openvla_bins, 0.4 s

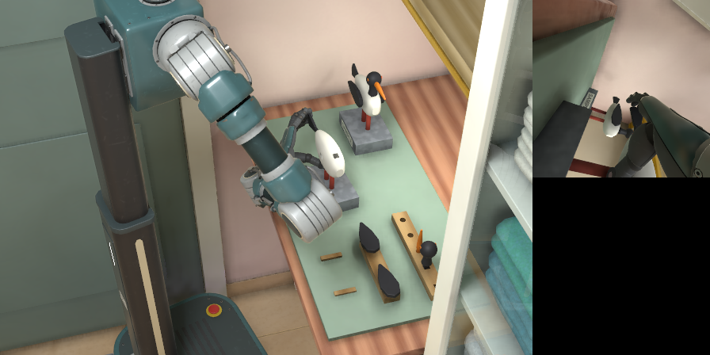R 135 -86 2050, 94 -14 31, -30 -79 53, 96, tips 15 -32 111, 21 124 112, 4 125 113, -12 126 109, -29 117 92. Base. Camera 2290, -3 -71 -70

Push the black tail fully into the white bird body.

127 129 126 132 127 130 255 128 133 130 128 127 128 128 127 128 128 125 130 128 127 129 128 128 128
